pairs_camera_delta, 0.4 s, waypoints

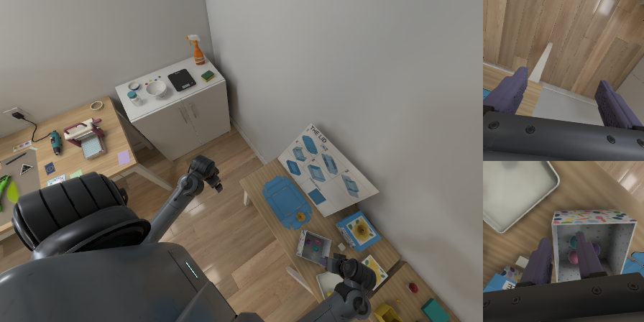R 382 450 712, 0 40 92, -98 -20 9, 34. L -140 103 780, 0 40 92, -71 -65 28, 94. Base. Camera 936, 0 -40 -92

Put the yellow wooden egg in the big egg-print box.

R: position x=+21 y=+112 z=-39 rotation rx=-0.1 ry=-9.2 rz=-20.8 grip=+3 | L: position x=+0 y=+0 z=+0 | base forward=+0 left=+0 turn_left=+0.0
